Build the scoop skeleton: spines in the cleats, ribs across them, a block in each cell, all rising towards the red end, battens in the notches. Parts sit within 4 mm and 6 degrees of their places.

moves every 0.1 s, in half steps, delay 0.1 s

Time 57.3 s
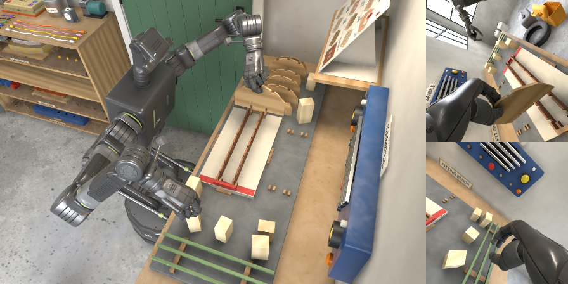C550 R467707365503600499592497462015t515532624i524562625m507562625r490540566l479539560e382708374 L527705482539591485538499592002t515462624i524446626m507445625r490457556l478458551e513694581

L441514396e510476416
L441514396e505476412
L442514394t502489496e500476408
L443514396e494478405
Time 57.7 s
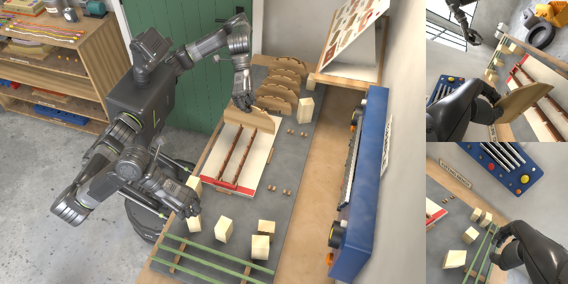C550 R466707365503600499592496462015t515532624i524562625m507562625r490540566l479539560e382708374 L516708461539591485538499592002t515462624i524446626m507445625r490457556l478458551e515689565

L443514396e489480403
L444512398e484484401
L441514396e478488397
L442514398e471490395
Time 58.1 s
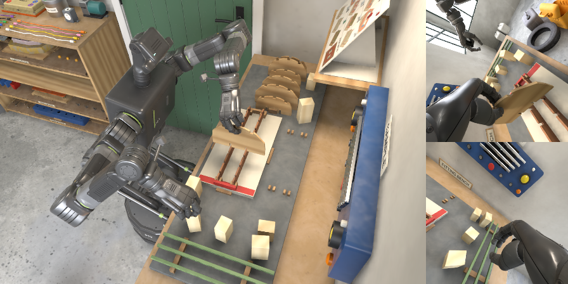C550 R466707366503600499592496462015t515532624i524562625m507562625r490540566l479539560e382708374 L505711440539591485538499592002t515462624i524446626m507445625r490457556l478458551e512685546

L447514405e468494403
L462522431e478504434
L477528460e490510463
L490520487e499510486
